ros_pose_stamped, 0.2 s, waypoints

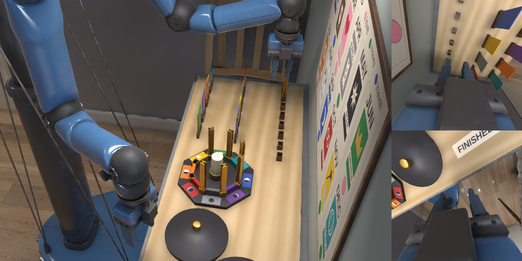R 309 -410 115, 0 0 -100, -34 -94 0, 54. L 593 161 180, 0 0 -100, -100 -8 0, 28. Base. Camera 544 -963 989, -13 71 -69, 98 18 0
right_pose: {position: {x: 0.3094, y: -0.4105, z: 0.1154}, orientation: {x: -0.985, y: 0.171, z: -0.001, w: 0.000}}
right_gripper: {position: 0.0542}
left_pose: {position: {x: 0.5928, y: 0.1614, z: 0.1805}, orientation: {x: 0.735, y: -0.678, z: 0.000, w: 0.002}}
left_gripper: {position: 0.0283}
base: {forward: 0.0000, left: 0.0000, turn_left: 0.000}

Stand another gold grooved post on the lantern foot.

right_pose: {position: {x: 0.3094, y: -0.4103, z: 0.1154}, orientation: {x: -0.985, y: 0.171, z: -0.001, w: 0.000}}
left_pose: {position: {x: 0.6110, y: 0.2154, z: 0.1731}, orientation: {x: 0.711, y: -0.703, z: 0.000, w: -0.002}}
base: {forward: 0.0001, left: 0.0001, turn_left: 0.000}
